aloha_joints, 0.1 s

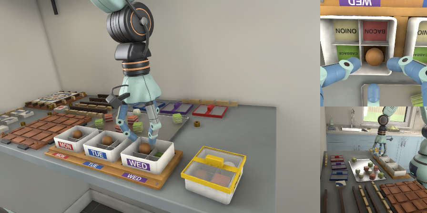R joints 4 14 130 0 29 -80, 343 -24 920, -1 0 -100, 25 97 -1, 41, tips 0 -29 147, 25 15 146, -24 14 147. Torso joints 279. Base. Camera 63 -368 1146, 66 67 -34, 68 -73 -11
[0.064, 0.248, 2.271, 0.008, 0.500, -1.389, 0.29, 0.000, -0.029, 0.147, 0.025, 0.015, 0.146, -0.024, 0.014, 0.147, 0.279, 0.000, 0.000, 0.000]

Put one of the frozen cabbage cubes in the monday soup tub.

[0.021, 0.248, 2.241, -0.004, 0.530, -1.362, 0.29, 0.000, -0.029, 0.147, 0.025, 0.015, 0.146, -0.025, 0.014, 0.147, 0.279, 0.000, 0.000, 0.000]
